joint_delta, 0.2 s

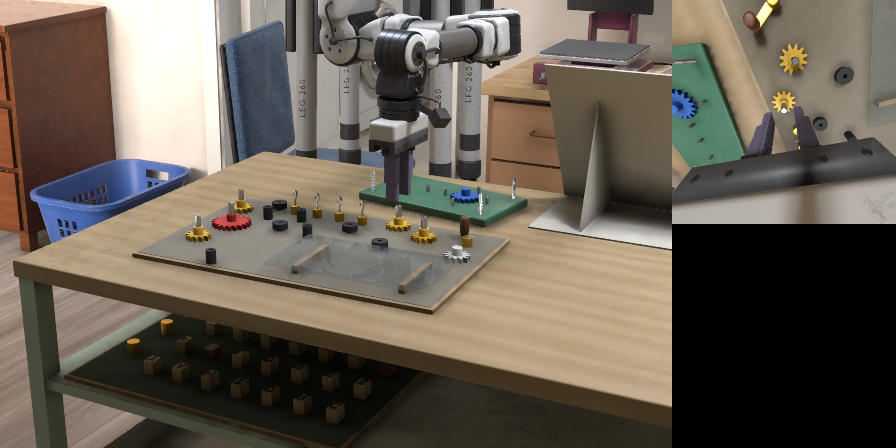R joints -72 97 87 88 84 93 85, 739 265 74, 0 0 -100, 98 -19 0, 28. Torso joints 607. Base. Camera 2374 797 604, -88 -34 -32, -36 93 -1

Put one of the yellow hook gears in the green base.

R499492508502508492501500 B500500500
